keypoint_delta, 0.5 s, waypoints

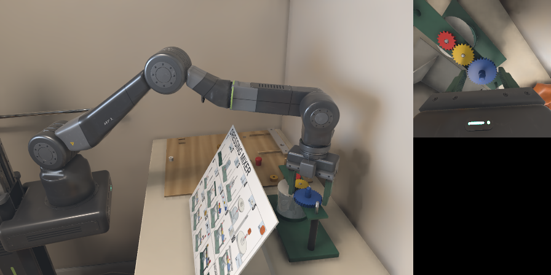R 235 484 623, -1 100 -1, 83 0 -56, 75. Base. Camera 632, -2 44 90, 100 5 0

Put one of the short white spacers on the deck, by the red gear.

R490443524501500500500500499 B500500500
